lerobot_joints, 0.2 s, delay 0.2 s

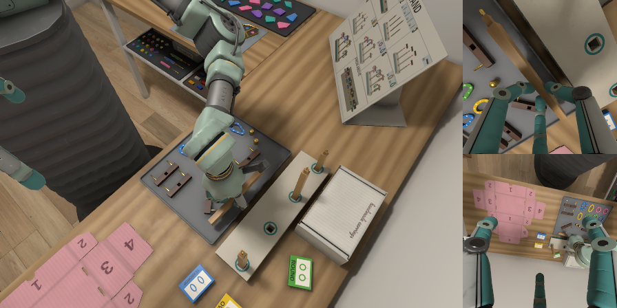R joints 106 10 -84 92 -116 122 132, 452 23 436, 0 0 -100, 0 100 0, 142, tips 0 -82 147, 71 41 147, -71 41 147. L joints 41 38 -52 89 82 -112 -95, 506 302 51, 6 11 -99, 98 20 8, 18, tips 0 18 146, 13 -9 146, -14 -7 145. Torso joints 495. Base. Camera 742 191 690, -46 23 -86, 50 87 -3
{"right_j1.pos": 106.2, "right_j2.pos": 9.6, "right_j3.pos": -83.6, "right_j4.pos": 91.7, "right_j5.pos": -115.7, "right_j6.pos": 121.9, "right_j7.pos": 132.2, "right_grip.pos": 100, "right_thumb_x.pos": 0.0, "right_thumb_y.pos": -81.8, "right_thumb_z.pos": 146.7, "right_index_x.pos": 70.7, "right_index_y.pos": 40.8, "right_index_z.pos": 146.7, "right_middle_x.pos": -70.7, "right_middle_y.pos": 40.8, "right_middle_z.pos": 146.7, "left_j1.pos": 40.5, "left_j2.pos": 38.1, "left_j3.pos": -52.2, "left_j4.pos": 88.6, "left_j5.pos": 82.1, "left_j6.pos": -111.7, "left_j7.pos": -94.7, "left_grip.pos": 12, "left_thumb_x.pos": 0.0, "left_thumb_y.pos": 17.8, "left_thumb_z.pos": 145.6, "left_index_x.pos": 13.4, "left_index_y.pos": -9.3, "left_index_z.pos": 145.9, "left_middle_x.pos": -14.5, "left_middle_y.pos": -7.4, "left_middle_z.pos": 145.4, "t1.pos": 495.4, "forward.pos": 0.0, "left.pos": 0.0, "turn_left.pos": 0.0}

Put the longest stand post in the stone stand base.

{"right_j1.pos": 106.3, "right_j2.pos": 9.6, "right_j3.pos": -83.6, "right_j4.pos": 91.6, "right_j5.pos": -115.7, "right_j6.pos": 121.9, "right_j7.pos": 132.1, "right_grip.pos": 100, "right_thumb_x.pos": 0.0, "right_thumb_y.pos": -81.8, "right_thumb_z.pos": 146.7, "right_index_x.pos": 70.7, "right_index_y.pos": 40.8, "right_index_z.pos": 146.8, "right_middle_x.pos": -70.7, "right_middle_y.pos": 40.8, "right_middle_z.pos": 146.8, "left_j1.pos": 41.3, "left_j2.pos": 36.6, "left_j3.pos": -58.8, "left_j4.pos": 98.2, "left_j5.pos": 71.6, "left_j6.pos": -123.3, "left_j7.pos": -88.1, "left_grip.pos": 2, "left_thumb_x.pos": 0.0, "left_thumb_y.pos": 12.1, "left_thumb_z.pos": 143.0, "left_index_x.pos": 13.0, "left_index_y.pos": -6.6, "left_index_z.pos": 145.1, "left_middle_x.pos": -13.1, "left_middle_y.pos": -3.1, "left_middle_z.pos": 143.9, "t1.pos": 495.1, "forward.pos": 0.1, "left.pos": -0.1, "turn_left.pos": 0.0}
